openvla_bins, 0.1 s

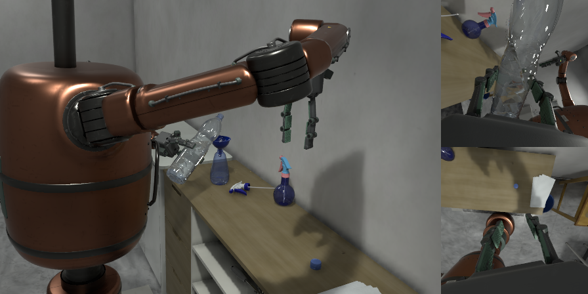R 206 -25 1172, -2 95 31, 69 24 -68, 60. L -100 21 1718, 79 21 -58, -33 -65 -68, 77. Camera 755, 2 -95 -31

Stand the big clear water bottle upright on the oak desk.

128 128 128 128 128 128 111 132 130 127 138 131 121 135
